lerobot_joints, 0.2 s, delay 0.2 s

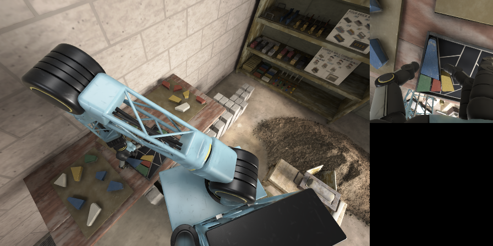R joints -53 54 -6 117 38 15 53, 408 410 65, -8 2 -100, 75 -65 -7, 60, tips 0 -42 176, 30 120 161, 0 41 178, -30 124 157. Torso joints 748. Base. Camera 5 183 1024, 49 -17 -85, -32 -95 0
{"j1.pos": -52.8, "j2.pos": 54.0, "j3.pos": -6.1, "j4.pos": 116.5, "j5.pos": 37.8, "j6.pos": 14.9, "j7.pos": 53.1, "grip.pos": 39, "thumb_x.pos": 0.0, "thumb_y.pos": -42.3, "thumb_z.pos": 175.7, "index_x.pos": 30.3, "index_y.pos": 120.0, "index_z.pos": 161.1, "middle_x.pos": 0.0, "middle_y.pos": 40.6, "middle_z.pos": 177.8, "ring_x.pos": -30.3, "ring_y.pos": 124.3, "ring_z.pos": 156.9, "t1.pos": 748.4, "forward.pos": 0.0, "left.pos": 0.0, "turn_left.pos": 0.0}

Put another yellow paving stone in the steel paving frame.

{"j1.pos": -48.6, "j2.pos": 48.9, "j3.pos": -10.1, "j4.pos": 119.6, "j5.pos": 37.7, "j6.pos": 17.5, "j7.pos": 53.8, "grip.pos": 46, "thumb_x.pos": 0.0, "thumb_y.pos": -48.2, "thumb_z.pos": 175.7, "index_x.pos": 30.3, "index_y.pos": 123.2, "index_z.pos": 157.9, "middle_x.pos": 0.0, "middle_y.pos": 46.1, "middle_z.pos": 177.8, "ring_x.pos": -30.3, "ring_y.pos": 124.4, "ring_z.pos": 156.8, "t1.pos": 748.3, "forward.pos": 0.0, "left.pos": 0.0, "turn_left.pos": 0.0}
